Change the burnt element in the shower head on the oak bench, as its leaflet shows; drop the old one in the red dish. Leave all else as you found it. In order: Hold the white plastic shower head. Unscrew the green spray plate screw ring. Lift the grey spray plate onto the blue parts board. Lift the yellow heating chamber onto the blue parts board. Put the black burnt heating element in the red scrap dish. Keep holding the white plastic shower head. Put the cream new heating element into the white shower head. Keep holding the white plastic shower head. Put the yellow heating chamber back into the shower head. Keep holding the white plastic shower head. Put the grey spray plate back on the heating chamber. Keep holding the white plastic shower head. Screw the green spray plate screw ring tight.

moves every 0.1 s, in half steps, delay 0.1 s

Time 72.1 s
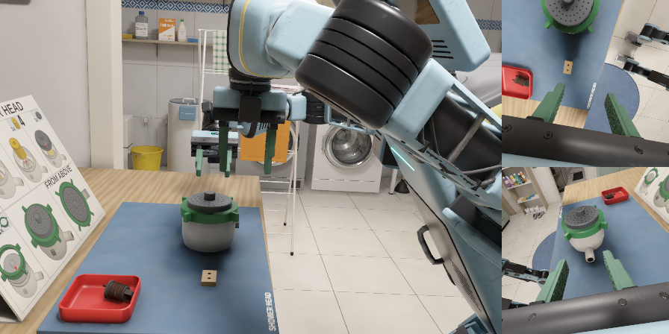C515 R483574503505542410400500495052e550543586 L501553434500600500600500505060e527505362

done
